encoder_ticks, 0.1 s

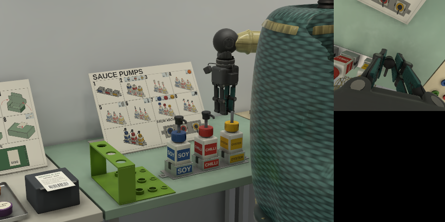R joints 87 49 94 117 88 93 -117, 653 -156 150, 1 0 -100, 10 -100 0, 25. Torso joints 652. Camera -858 918 660, 84 -47 -27, -49 -87 -1
3033,2601,3122,3382,3049,3101,718,25,652

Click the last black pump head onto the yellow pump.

3063,2586,3133,3425,3092,3122,805,0,652
